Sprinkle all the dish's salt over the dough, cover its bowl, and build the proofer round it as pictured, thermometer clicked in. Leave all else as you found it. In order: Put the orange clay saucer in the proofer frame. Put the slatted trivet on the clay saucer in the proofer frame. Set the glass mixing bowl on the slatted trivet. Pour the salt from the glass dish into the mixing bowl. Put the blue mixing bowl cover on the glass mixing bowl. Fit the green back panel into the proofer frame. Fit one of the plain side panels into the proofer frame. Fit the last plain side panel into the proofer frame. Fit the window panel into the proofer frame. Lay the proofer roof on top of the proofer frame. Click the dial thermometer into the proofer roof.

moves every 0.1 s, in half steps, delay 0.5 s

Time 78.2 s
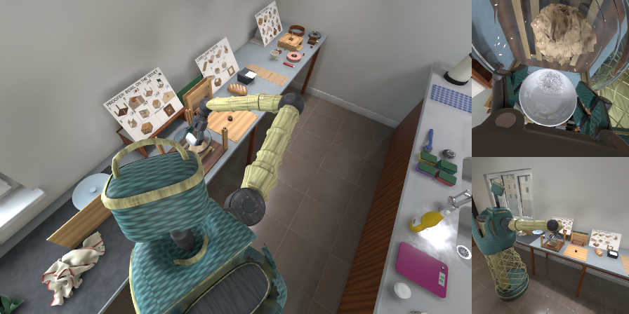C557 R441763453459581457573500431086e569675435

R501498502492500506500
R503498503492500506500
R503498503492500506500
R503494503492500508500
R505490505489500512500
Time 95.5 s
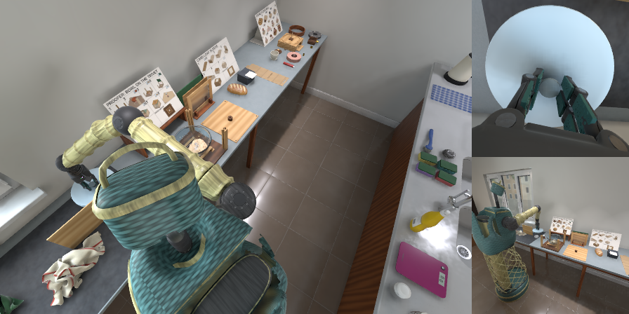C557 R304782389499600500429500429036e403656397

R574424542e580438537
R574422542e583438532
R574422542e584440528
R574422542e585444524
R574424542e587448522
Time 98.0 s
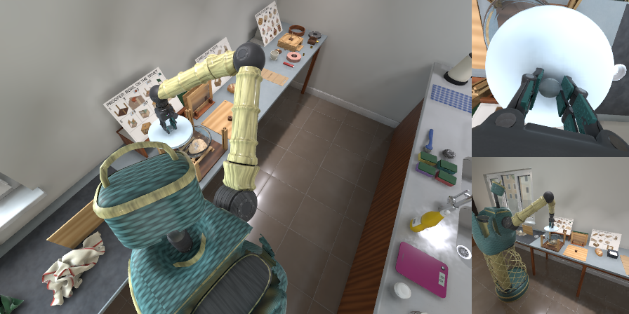C557 R418734453499600500430499429036e520617430

R538538503
R518518500
hold
hold
hold
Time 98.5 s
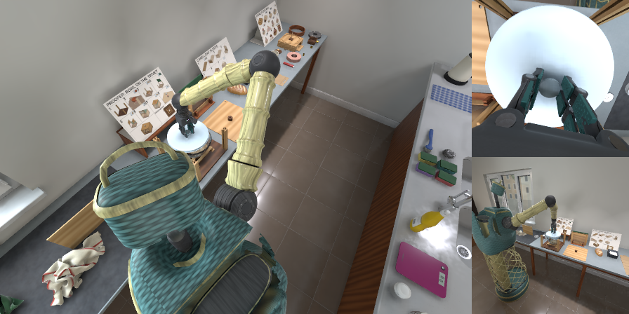C557 R437752458500600500430500429036e533625433

R500510500
R500520502
R498522501
R498518500
R499516498
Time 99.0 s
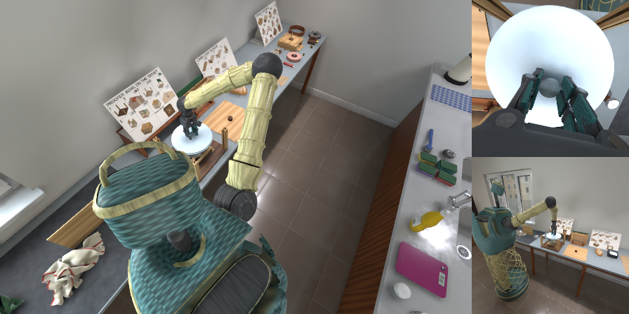C557 R439755458500600500429500429036e534626433

R500516498
R500510498
hold
hold
hold
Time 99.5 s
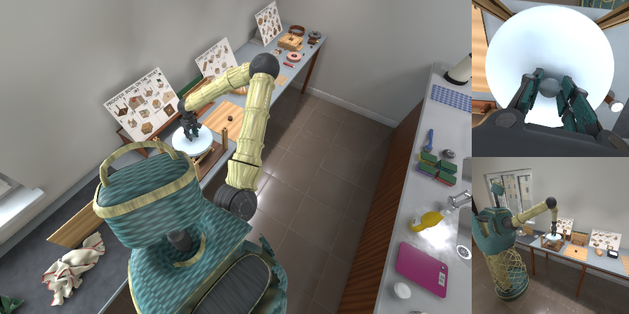C557 R439760458500600500429500429036e531628434

R500500500
hold
hold
hold
hold
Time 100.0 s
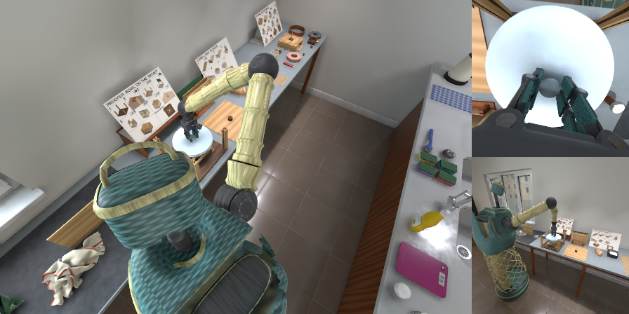C557 R439761458500600500429500429036e530628435

hold
hold
hold
R500500500500500500519
hold
hold
R499498498
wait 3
R499480498
R498460500
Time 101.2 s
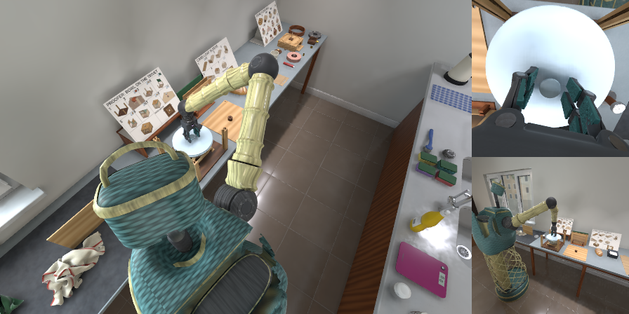C557 R439761458500600500429500429055e530628435

R493448504500496500500e519486488
R486448509500490500495e512494493
R477460519500478500500e498500500
R467472529500470500494e484508509
R461480534500468498500e476512513
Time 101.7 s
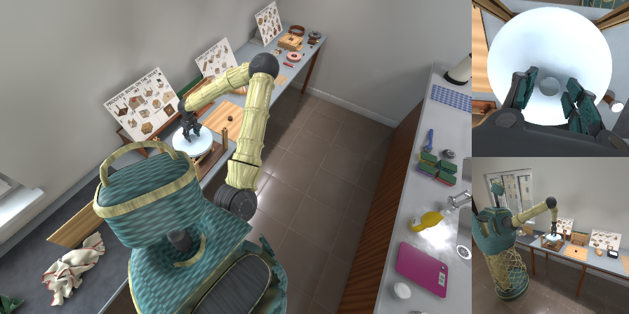C557 R439757458500600500429500429055e532626433

R459480536500466498497
R457478537500464500500
R457478537500464502500
R461482536500466500500
R464482531500466500496
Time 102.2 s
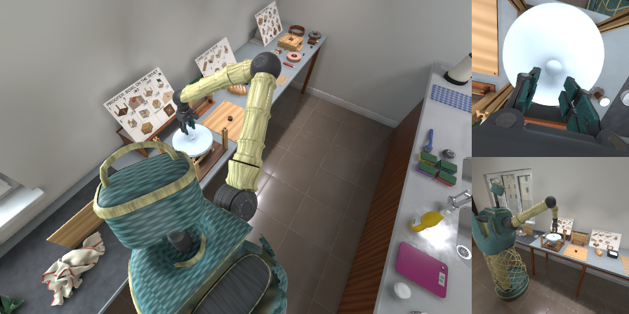C557 R432747464500600500446500416046e531627434

R464482531502466500500e479516512
R466482531502466500500
R466484531502468500500
R467484529500472502497
R473486520500478502500
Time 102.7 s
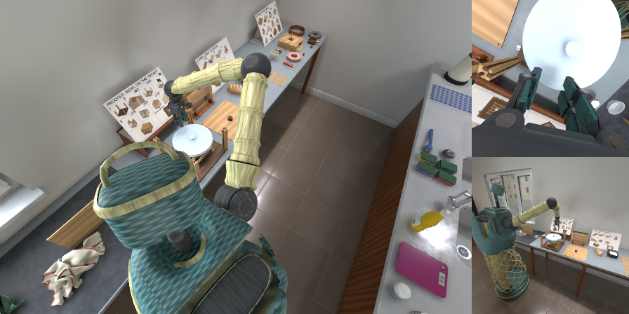C557 R421742474500600499476499403039e522629437

R483492512502484500500
R492494506502492500500
hold
hold
hold
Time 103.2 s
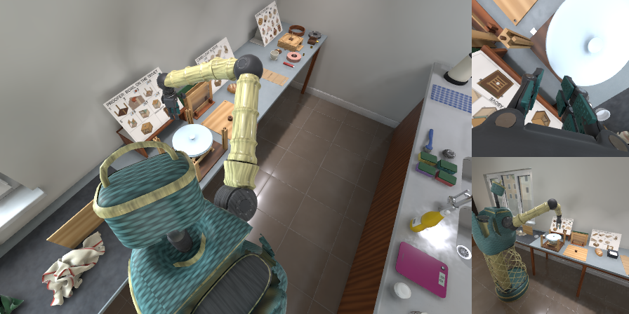C557 R413738482500600499504499400036e515633439

B500500498
B500500494
B500500487
B500500479
B500500472
R502500499 B500500465
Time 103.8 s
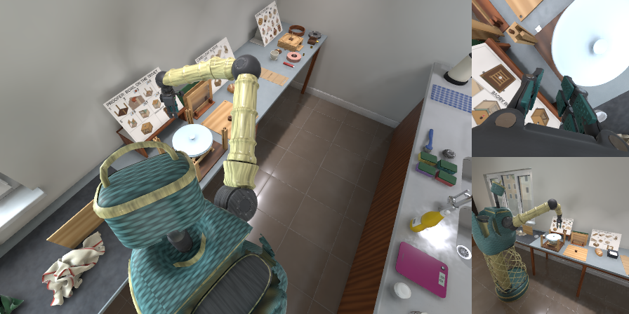C557 R412737483500600500507500400036e515633440

B500500458
R502498499 B500500452
B500500446
R502498499 B500500441
B500500436
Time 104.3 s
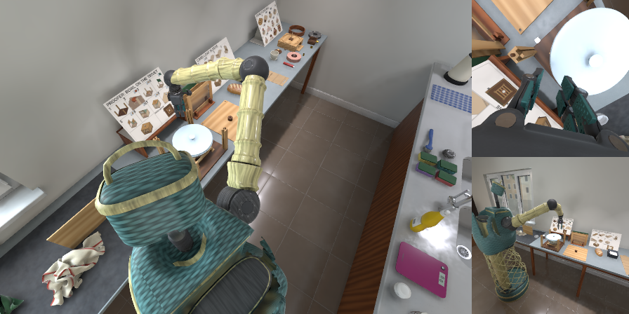C557 R427737487500600500500500400036e529633436

B500500431
R500498498 B500500426
B500500424
B500500420
B500500418
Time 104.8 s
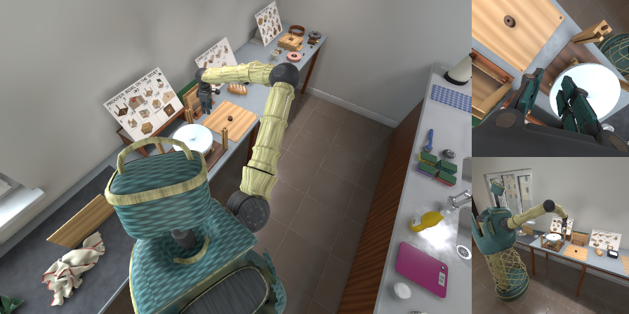C557 R471737493500600500480500402036e562633422

B500500416
B500500416
B500500414
B500500414
B500500415
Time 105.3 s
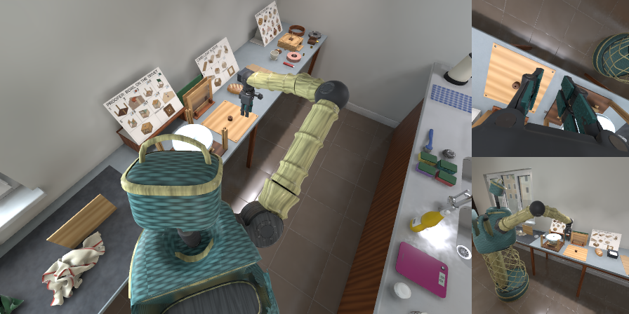C557 R535738486500600500453500412036e602633391

B500500417
R498498500 B500500419
B500500422
B500500426
B500500429
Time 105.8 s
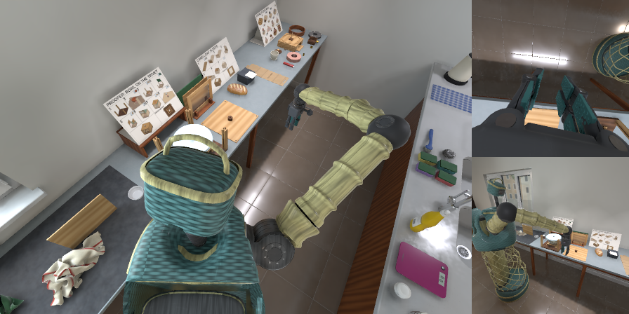C557 R599737458499600500428500431036e634633347

B500500433
B500500438
R496498501 B500500444
B500500449
R497498503 B500500455
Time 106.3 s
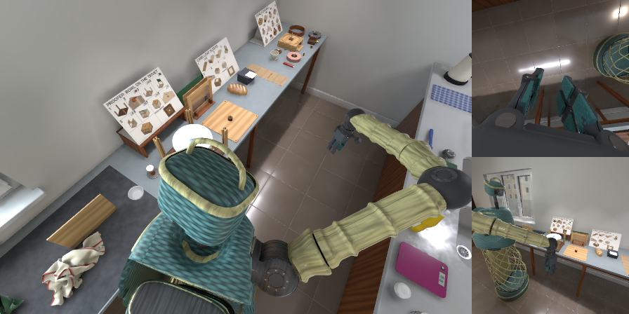C557 R649737415500600500411500454036e649633299

B500500462
R497500503 B500500469
B500500476
B500500483
R497498503 B500500490
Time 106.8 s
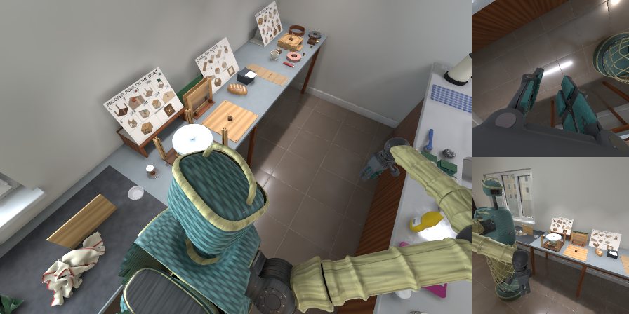C557 R675737375500600500403500475036e651633264

B501500497
B506500502
B515500505
B524500507
B533500510
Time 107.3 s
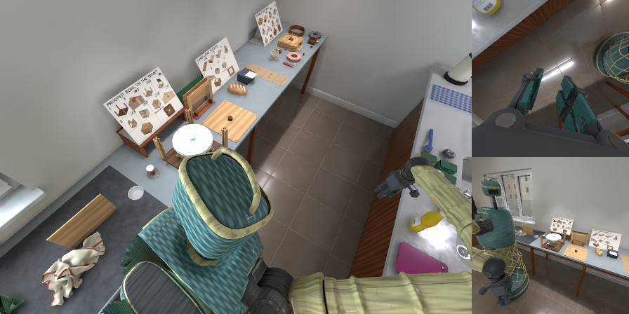C557 R684737357500600501401500484036e650633250

B541500512
B547501514
B553501516
B559501516
B562501516
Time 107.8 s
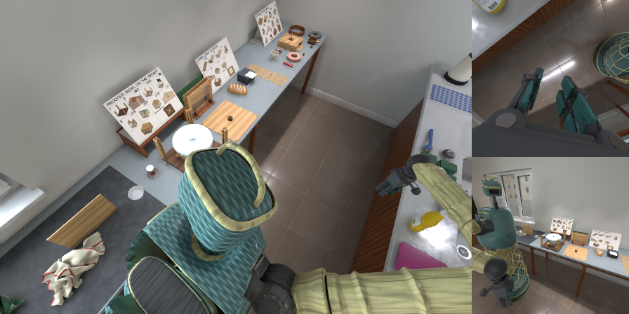C557 R688737365500600501401500483036e657633261

B564501517
B565501518
B565501518
B564501518
B559501517
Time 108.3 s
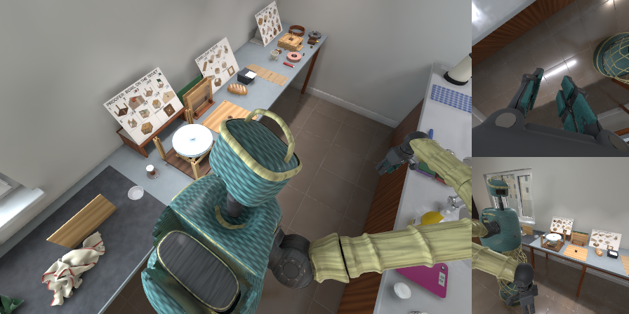C557 R699737399500600500403500477036e675633295

B555501515
B550501513
B543500511
B536500509
B527500509
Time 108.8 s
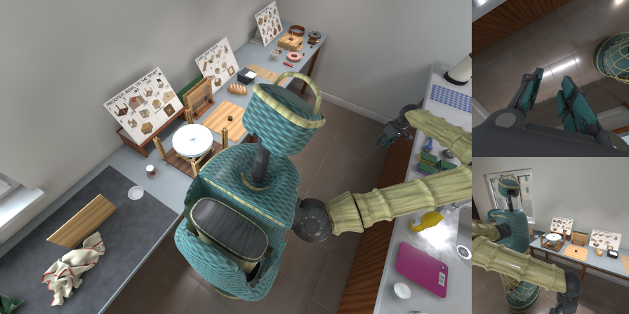C557 R711738441500600500404500471036e693633335

B518500506
B509500503
B502500503
B500500508
B500500516
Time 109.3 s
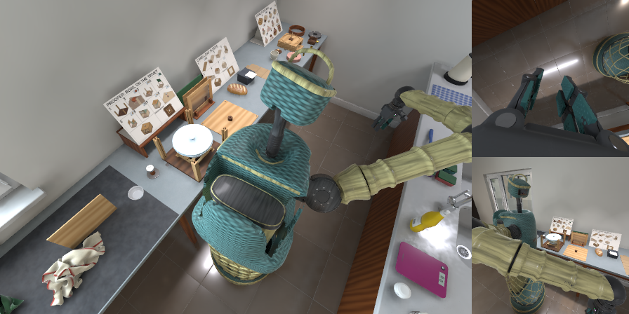C557 R718738470500600500406500467036e704633361

B499500524
R497502505 B499500531
B499500538
R496498501 B499500544
R497498503 B499500550
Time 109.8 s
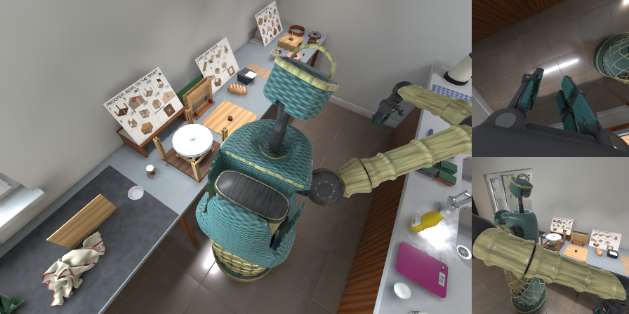C557 R717737477500600501407500464036e704633368

B499500557
R498500501 B499500563
B499500568
R496498501 B499500572
R496498501 B499500576
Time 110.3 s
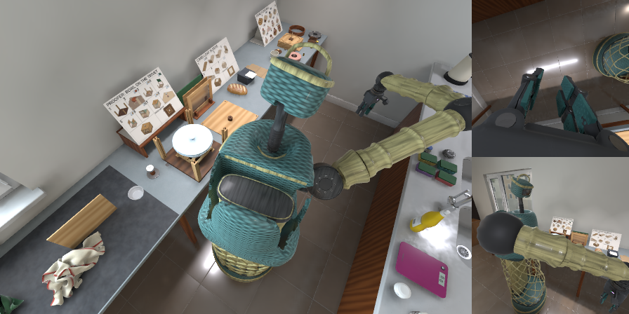C557 R697737501500600500412500452036e700633393

B499500579
B499500581
B499500584
R496498499 B498500585
B498500584
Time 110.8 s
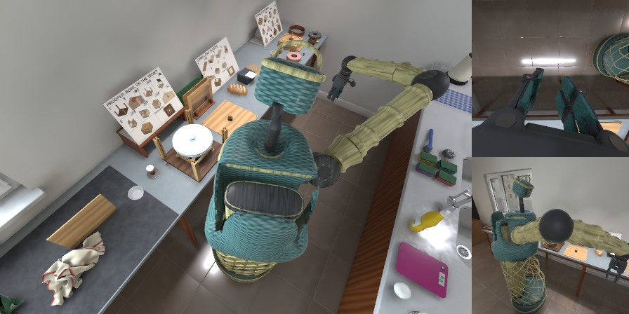C557 R655737537500600500427500432036e683633435

B499500583
B499500583
B499500582
B499500579
B499500576
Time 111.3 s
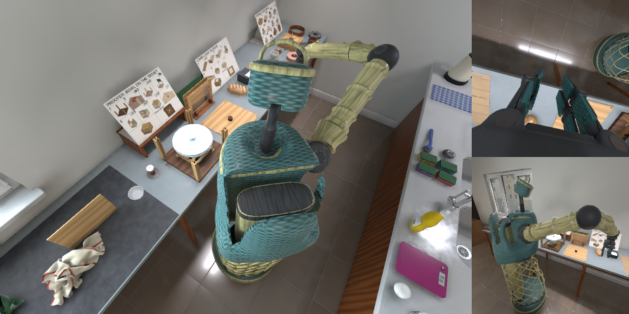C557 R591738565500600500451500413036e650633476

B499500571
R502498499 B499500567
B499500563
B499500558
B500500550
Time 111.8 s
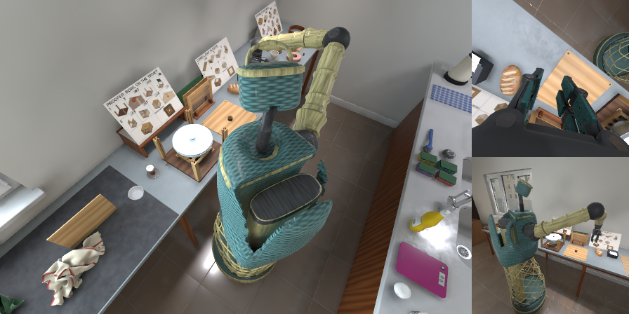C557 R524737572500600500480500402036e607633505

B500500544
R502500499 B499500537
B499500530
R504498499 B500500524
B500500516
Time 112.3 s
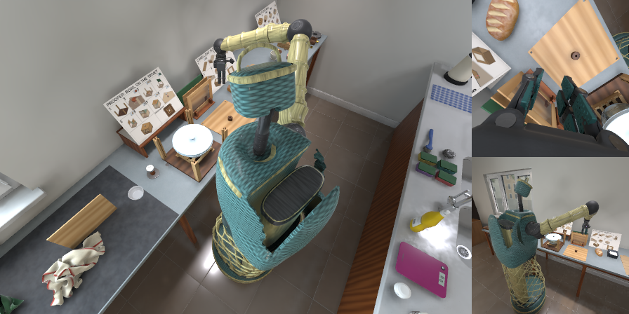C557 R472737563500600500504500400036e570633517

R502498500 B500500508
hold
hold
hold
hold
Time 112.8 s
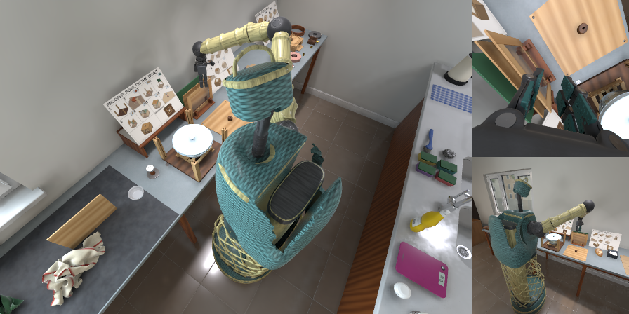C557 R448737555500600500515500401036e553633520

R490502508500492500500
R481506518500482500500
R471514528500474500500
R463516537500468500500
R460516540500464500500
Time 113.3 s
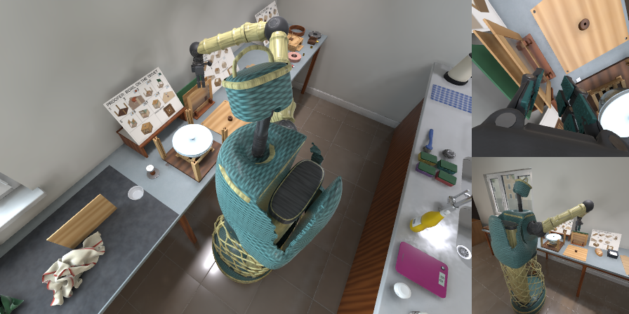C557 R446737554500600500516500401036e552633520

R460516542502462500500e457534510
R460516542502462500500e457538510
R460518542502462500500e453536508
R460518542502462500500e454536506
R456516539502462500500e450538505
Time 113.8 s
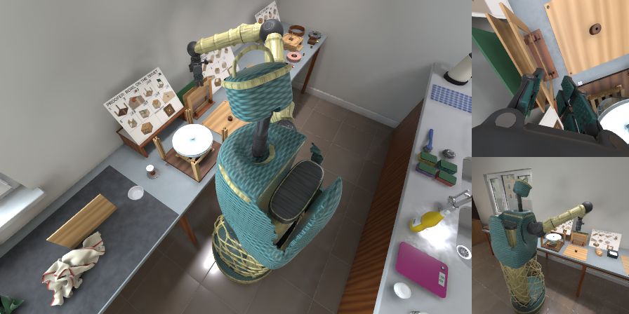C557 R440740561500600499537499407036e543638522

R457514537502462500500
R463514537502466500500
R473512529502474500500
R481508520502482500500
R490502508502490500500
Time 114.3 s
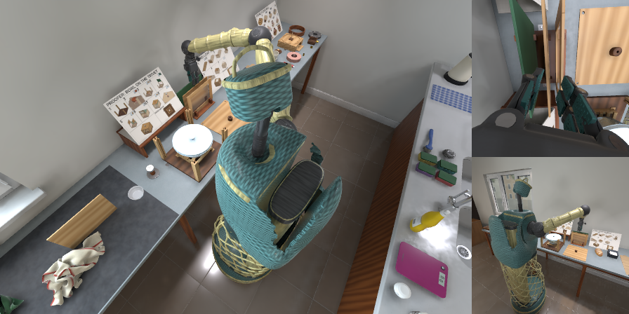C557 R429745573500600499567499426036e530649524

R496498501
hold
hold
R501518506
R499538512500498502500
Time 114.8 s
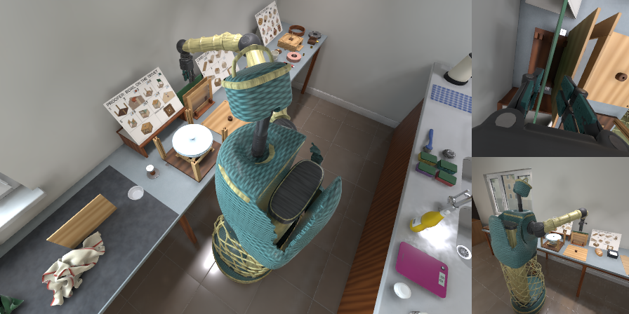C557 R421748581501600500584499445036e521655524

R500550510
R501548504500500500500e497530505
R502544500
R500536498
R500520498
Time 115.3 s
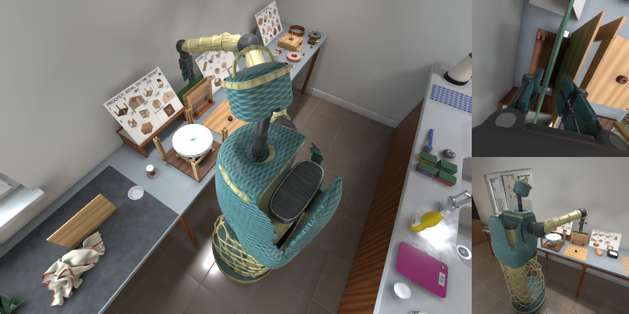C557 R421751582500600500584500446036e520658525

R500508498
hold
R499498498500500500464
hold
hold
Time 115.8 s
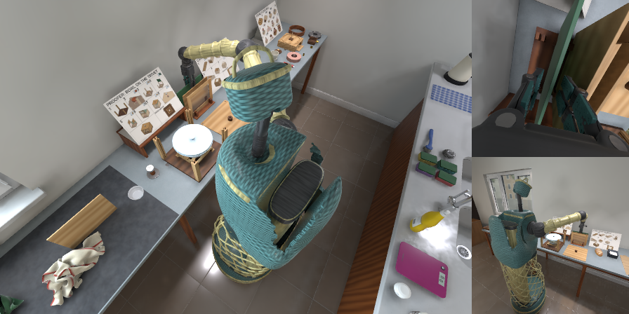C557 R421763583500600500584500446036e518664525

hold
hold
hold
hold
hold
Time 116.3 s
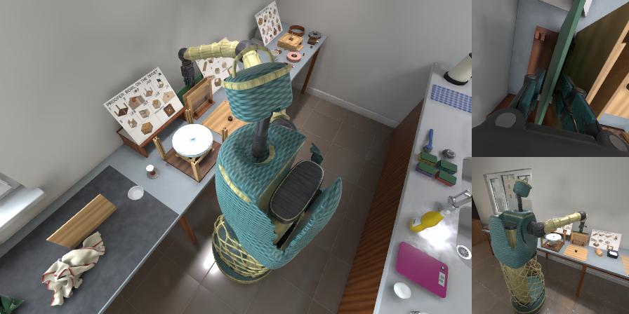C557 R421763583500600500584500446010e518664525

R499474498
R499450498
R500428498
R503418495
R506406493e524458495
R509400490e528456494
R511394486e528452492
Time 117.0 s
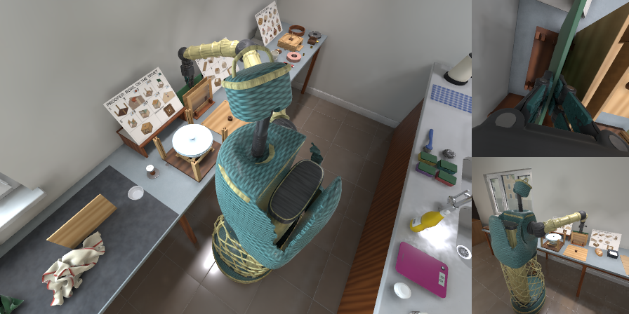C557 R420759583500600500584500446006e519661525

R512392482
R514388485
R514390485
R514390485e524456487
R518390484e527460488
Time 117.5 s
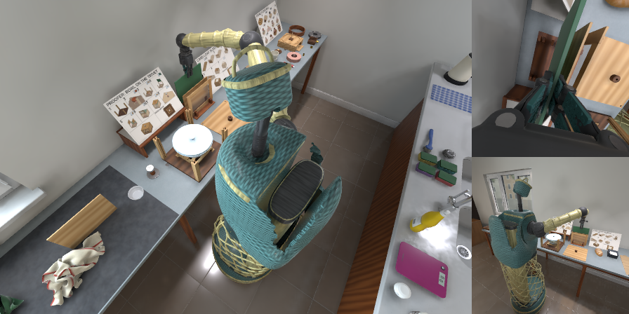C557 R423734581500600500584500446006e525649523

R525398479
R528404467
R522430441
R513458417
R496478401e534472487
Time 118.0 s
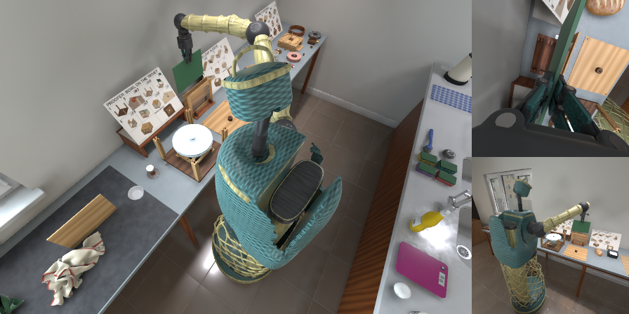C557 R427705577500600500584500446006e532636520

R479486397e515476487
R471488395e502474484
R468488392e494472482
R469486392e492472482
R469488392e486472480
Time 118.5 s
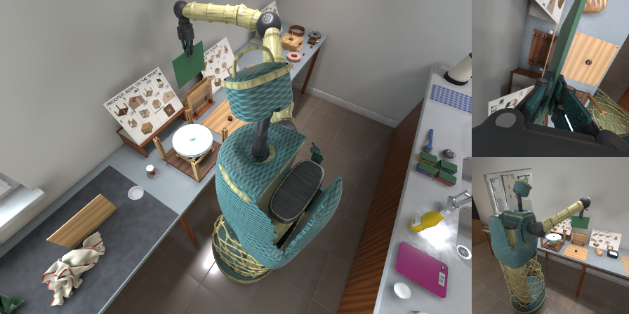C557 R431689560500600501584500446006e543625516

R468488392e482472479
R466488391e479472477
R466488391e475472476
R468490390500502502500e473472475
R469496392e471474475
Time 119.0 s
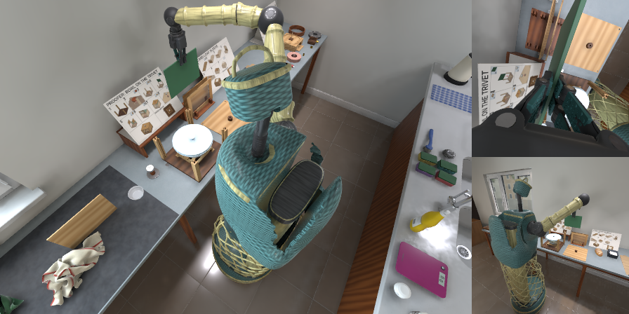C557 R424686532500600501584500446006e542617511

R471506397e467478476
R473534405498500500500e461488483
R476560418e458498488
R478574427e457506492
R480568434e457508492
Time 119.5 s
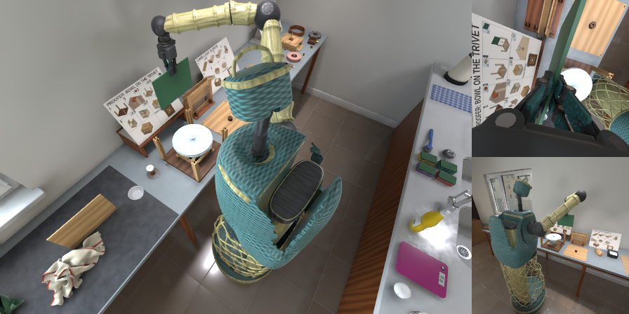C557 R416684504500600501584501445006e535610504

R485552447
R490536463
R496518481
hold
R500498500
